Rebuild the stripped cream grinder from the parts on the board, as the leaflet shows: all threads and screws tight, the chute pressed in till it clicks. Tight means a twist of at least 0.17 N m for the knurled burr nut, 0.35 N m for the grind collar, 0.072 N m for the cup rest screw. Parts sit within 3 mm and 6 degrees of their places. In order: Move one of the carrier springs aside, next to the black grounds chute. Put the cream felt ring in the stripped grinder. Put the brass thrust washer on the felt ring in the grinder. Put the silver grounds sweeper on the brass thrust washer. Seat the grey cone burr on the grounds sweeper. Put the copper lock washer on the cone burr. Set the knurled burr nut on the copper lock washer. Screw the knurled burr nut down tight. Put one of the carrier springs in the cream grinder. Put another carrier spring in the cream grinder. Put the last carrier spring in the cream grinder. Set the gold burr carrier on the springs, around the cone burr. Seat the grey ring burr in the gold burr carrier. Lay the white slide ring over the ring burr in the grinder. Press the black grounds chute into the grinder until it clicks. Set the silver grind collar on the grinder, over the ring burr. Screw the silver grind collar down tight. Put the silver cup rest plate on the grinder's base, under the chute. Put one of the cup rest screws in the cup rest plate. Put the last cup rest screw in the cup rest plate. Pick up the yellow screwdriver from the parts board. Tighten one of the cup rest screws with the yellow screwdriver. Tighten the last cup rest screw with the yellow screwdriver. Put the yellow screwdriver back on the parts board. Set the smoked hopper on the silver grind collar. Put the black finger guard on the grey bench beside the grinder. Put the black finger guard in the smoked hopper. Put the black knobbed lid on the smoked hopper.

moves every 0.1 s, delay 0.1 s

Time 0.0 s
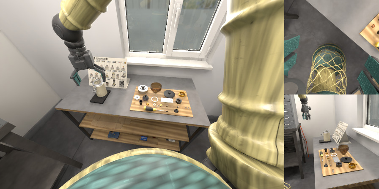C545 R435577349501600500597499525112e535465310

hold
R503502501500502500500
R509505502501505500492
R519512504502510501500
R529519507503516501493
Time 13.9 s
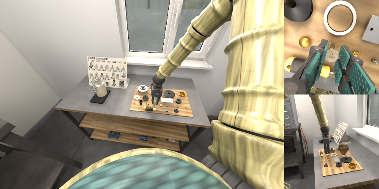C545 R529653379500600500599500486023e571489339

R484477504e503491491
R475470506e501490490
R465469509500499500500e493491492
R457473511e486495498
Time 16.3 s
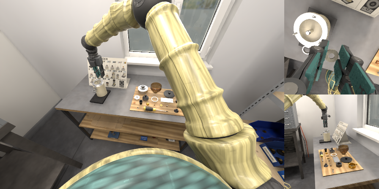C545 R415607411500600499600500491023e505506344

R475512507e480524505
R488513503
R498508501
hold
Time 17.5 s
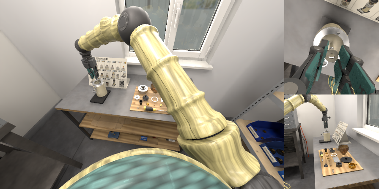C545 R403613415501600500600499492023e494519346

R500506500
R500506500
R500506500
hold
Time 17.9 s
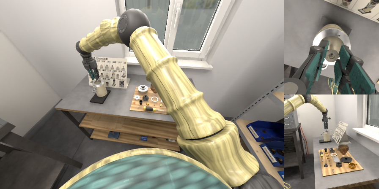C545 R403616416500600500600500492023e494520347

R500500499
hold
hold
R500501500499500500500
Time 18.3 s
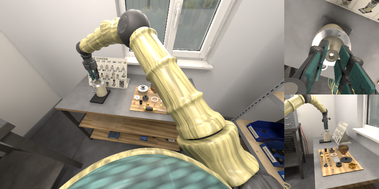C545 R403617416500600500600500492023e494520347

R500502500499499500500
R500503500500493500500
R500502500500486500500
R500502500500482500500
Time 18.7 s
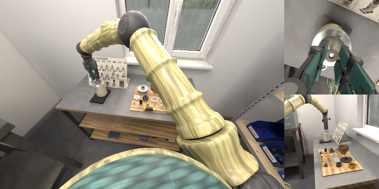C545 R403618416500600500600500500023e494521348

R500502500500481499500
R500503500500481499500
R499503499500483500500
R500504500500490500500e505505505
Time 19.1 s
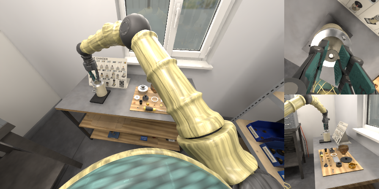C545 R403619416501600499596499527023e495523349

R501506500
R500509500
R500510500
R500511500
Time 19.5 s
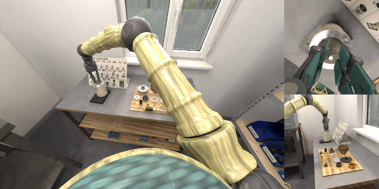C545 R402621416501600499594499533023e495525350

R500509500
hold
hold
hold
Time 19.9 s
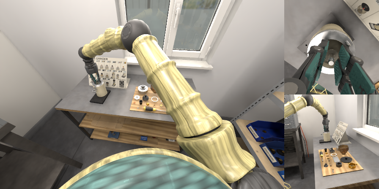C545 R403625416501600499594499533023e495527351

R500500500
R500500500500499500510
hold
hold
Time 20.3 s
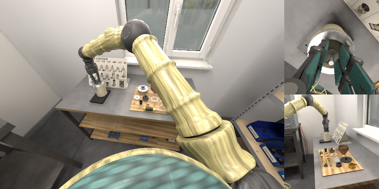C545 R403625416501600499594499534028e495527351

hold
R500499500
R500493500
R501485499
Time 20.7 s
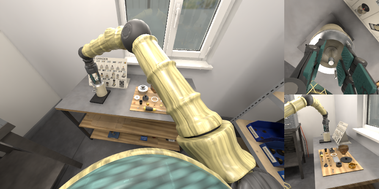C545 R403625416501600499594499534033e495527351

R504473498
R511466496500501500500
R527474492500503501500e528469497
R542491487500505501503e540467499
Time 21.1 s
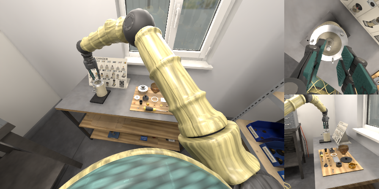C545 R406613415501600500595499532033e498520349

R551504486500506500500e543469499
R552510486499505500500
R551512485499505500500
R551513485499506499500
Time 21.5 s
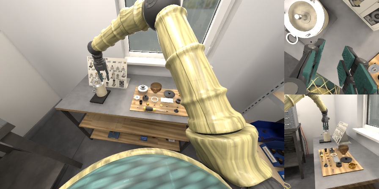C545 R427615408500600500597500525036e516506348

R551512485500505499500e535481495
R551512485500505500503e537483496
R551512485499505500500e535484495
R551511485499505500500e532485493
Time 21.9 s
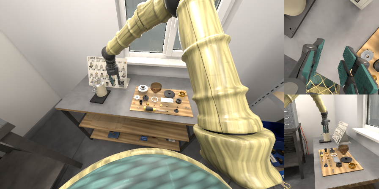C545 R452621401500600500599500516039e535495345

R551512485499506499500e531486492
R550512485500505499500e530488493
R551512485500505500500
R551512485499505500503
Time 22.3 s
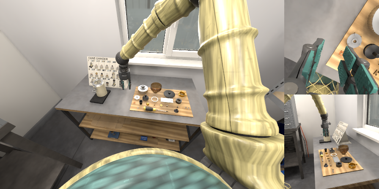C545 R475627394500600500600500508039e549489341

R551512485500505499500
R551512485500505499500e527491490
R550512485500506499500e530493491
R551512486500506500500e529494491
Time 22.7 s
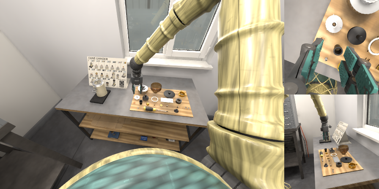C545 R497632388500600500600500500042e562485337

R552512485499505500500
R551511485499505499503
R550512485500505499500
R549514486500505499500e523497491
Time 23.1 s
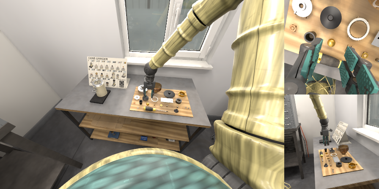C545 R517637382499600500600501493045e571483334

R547518486500505499500e520501496
R543523488500505499500
R535528490
R526530492
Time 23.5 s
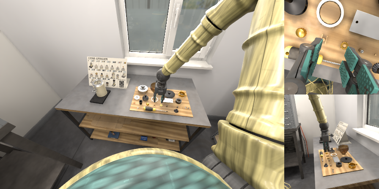C545 R536646376499600500599501486045e579484331

R516523495
R509515497
R504507499
R501502499500500500500
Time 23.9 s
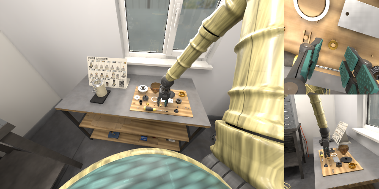C545 R543655374500600500599500486045e578487336

hold
hold
hold
hold
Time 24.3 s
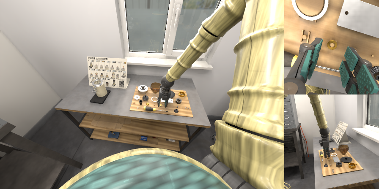C545 R543655374500600500599500486045e578488336

R499500500
R499500500
hold
R499499500
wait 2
R499505500500500500490
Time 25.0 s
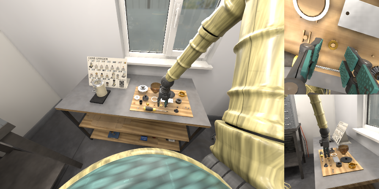C545 R543655374500600500599500486045e578488336

R499511500500500500488e494507508
R499514500e493509509
R499513500e492508509
R500509500e493505507
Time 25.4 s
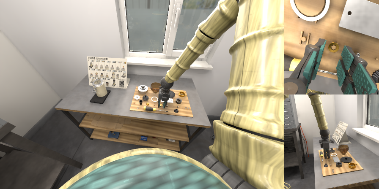C545 R542658374500600500599500486033e576490339

R500505500e496503504
Re498501502
hold
hold
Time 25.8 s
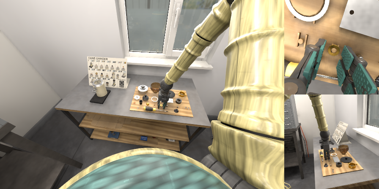C545 R542661374500600500599500486033e574492341

R499500500500500500480
hold
hold
hold
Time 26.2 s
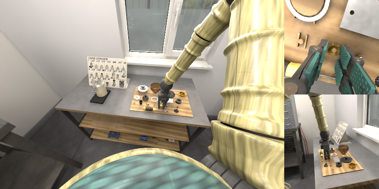C545 R542662374500600500599500486020e574492341

R500499500
R500496500
R500492499500500500504
R500487499
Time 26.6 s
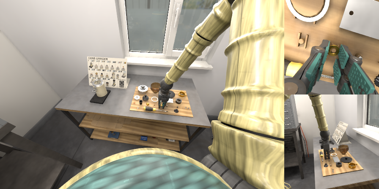C545 R542660374500600500599500486020e574492341

R500484500
R499486500
R499491500
R499495500
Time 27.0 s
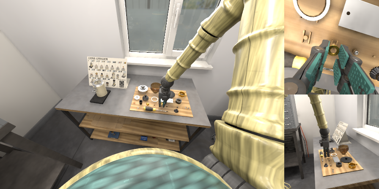C545 R542655374500600500599500486020e577488337

R500498500
hold
hold
hold
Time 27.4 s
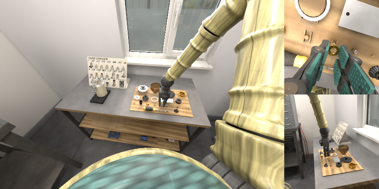C545 R542654374500600500599500486020e578487336

hold
R497494500e504498496
R493486501e506495492
R486476504e505490488
R476469506500499500500e502488487
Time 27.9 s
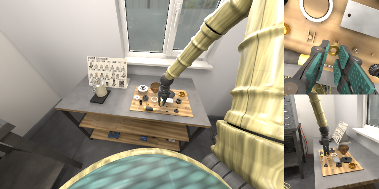C545 R540650374500600500599500486020e579486334

R465470509500497500500e496491492
R456473512500495500500e489496498
R451480513500493500500e483500505
R449484514500493500500e479503508
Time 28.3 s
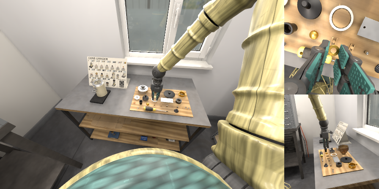C545 R524637379500600500600500491020e577482330

R449485514500494500500e478505510
R449485513500494501500
R449485513500493501500
R449485513500493501500
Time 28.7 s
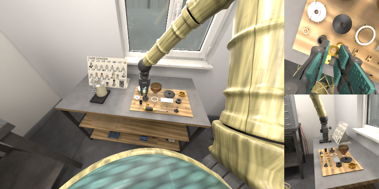C545 R502631385501600500600499501020e567483334

R449486514500494500500
R449485514500494500500e475509510
R449485513500494501500e476511511
R450485514500493501500e474510510
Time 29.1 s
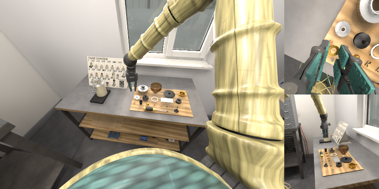C545 R480624391501600499599499511020e555486339

R450486513500493500500e471511509
R449486513501494500500e471512508
R449486513501494501500e470512507
R449485514500493501500e468513507
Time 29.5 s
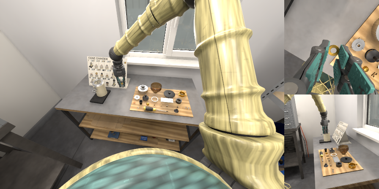C545 R458618398501600500598499521020e542491343

R450487514500493500500e467516507
R449489514500493500500e466518507
R448491514501494501500e464520507
R448492514501494501500e462522506
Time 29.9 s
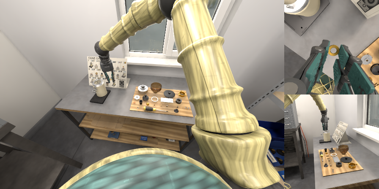C545 R433612405501600499595499532020e523501347

R449495514501494500500e460526505
R449498514501494500500
R453504513501494500500
R460508511501495500500
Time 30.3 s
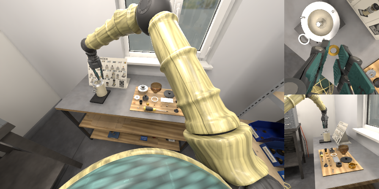C545 R413611410501600499592499540020e510510348

R475512507
R489512503501499501500
R498507501
hold
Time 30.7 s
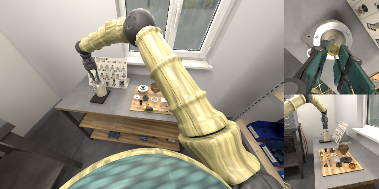C545 R404616413501600500590499543020e499520349

R500500500
hold
hold
hold
hold
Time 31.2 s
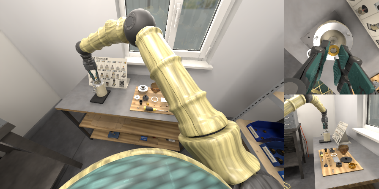C545 R404616413501600500590499543020e499520349

R501500500
hold
hold
hold
R500502499
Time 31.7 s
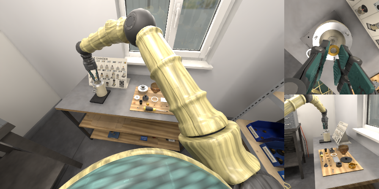C545 R404616413501600500590499543020e499520349

R500505499
R500506500
R500506500500499500500
R500505500500492500500
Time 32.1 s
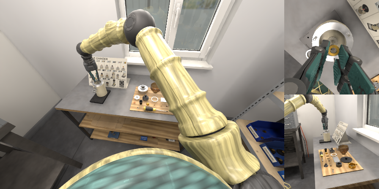C545 R404618413501600500590499543020e499520350

R501503500500485500500
R502502501500482500500e507506507
R502502501500482500500
R502503502500482500500
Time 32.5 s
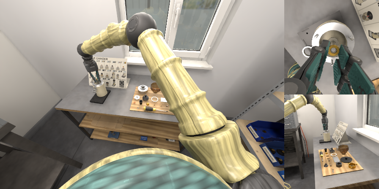C545 R405619413501600500579499562020e500522351

R501502501500483500500
R501504500500489500500
R500507500
R500510500
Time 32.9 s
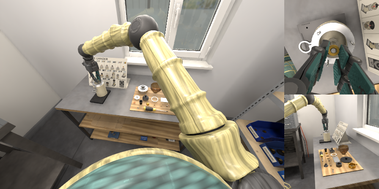C545 R405620414500600500565500576020e502524353

R500509500
R501508499
R501507500
R501504500
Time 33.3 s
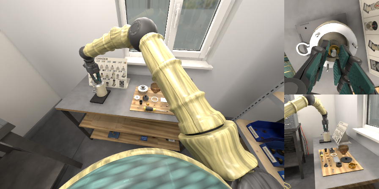C545 R405624413500600500565500576019e502526354

hold
hold
R501499500500500499510
R501499500500500499508
hold
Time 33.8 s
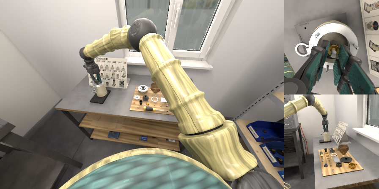C545 R405625413501600500565500576020e501526354

hold
R499499500
R499493500
R501485499e505495500
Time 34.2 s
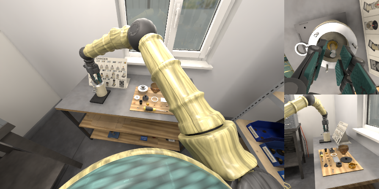C545 R405625414501600500565499576028e501526354

R505472499500501500500
R512467498500503500503
R527479497500514501500
R542499495500526501504
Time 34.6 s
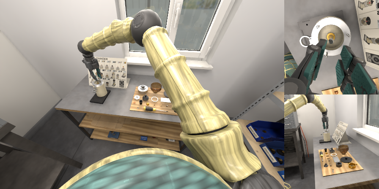C545 R411613413501600500572499570031e508517352

R550513495499530500500e535475498
R551518494499529500500e533479499
R551520494499528500500
R551520494499527500505
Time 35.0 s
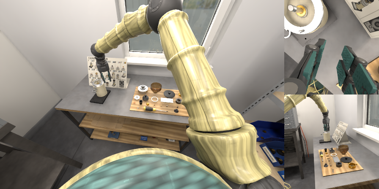C545 R433621410500600500595500532034e522507351

R551520494500528500500
R550520495500528500500e521484493
R551519495500528500500e520486494
R551519494499527500505e517487493
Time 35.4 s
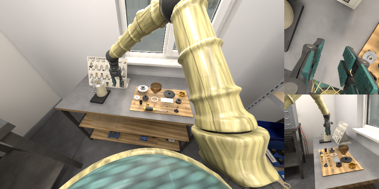C545 R455629408499600500600501490039e531499347

R551520494499527499500e514488493
R550521494500528499500e511490494
R547524495500528500500e507493495
R544526495500526500500e504497498
